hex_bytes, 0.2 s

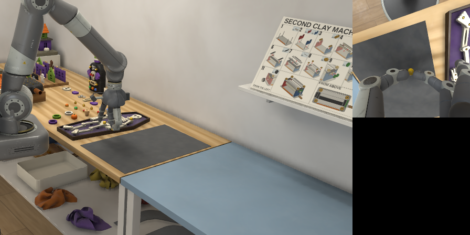R -215 704 1789, 0 100 -1, -39 1 92, 7, tips 0 -17 158, 30 111 167, 0 14 160, -30 111 167. Base. Camera 786, 3 34 94, 100 -7 0

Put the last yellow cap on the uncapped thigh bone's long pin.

7FFAB37FF7FF8017C5FFF800800800800800800800800800800800800800800800
